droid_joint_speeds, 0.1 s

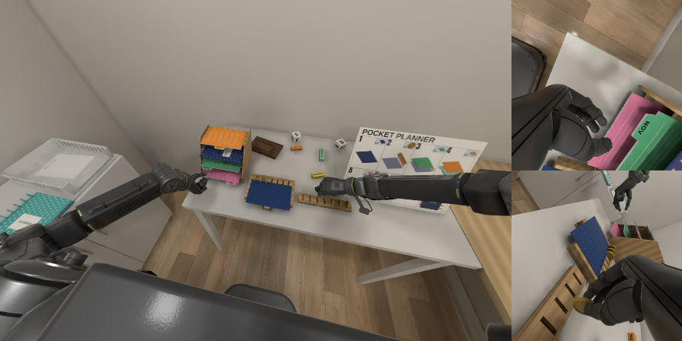R joints 93 38 -143 83 -160 -23 -150, 536 -173 871, 34 12 -93, -3 99 12, 0, tips 12 33 105, 21 45 105, 6 46 106, -8 34 50, -18 33 45. L joints 5 61 -28 112 47 -51 -165, 495 308 900, 88 -32 -35, 33 -13 94, 14, tips 13 -26 104, 20 -53 105, 5 -53 105, -9 -34 55, -18 -33 50. Torso joints 802. Base. Camera 127 15 1467, 61 13 -78, 20 -98 0

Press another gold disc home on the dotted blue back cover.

[-0.16, -0.55, 0.20, -0.21, 0.13, 0.29, 0.19, 1.00, 0.000, 0.000, 0.000, 0.000, 0.000, 0.000, 0.000, 0.000, 0.000, -0.010, -0.001, -0.010, -0.003, 0.010, -0.010, 0.00, 0.00, 0.00, 0.01, -0.01, 0.00, 0.01, 0.83, 0.000, 0.000, 0.000, 0.000, 0.000, 0.000, 0.000, 0.000, 0.000, 0.000, 0.000, 0.000, 0.000, 0.000, 0.000, 0.000, 0.000, 0.000, 0.00]
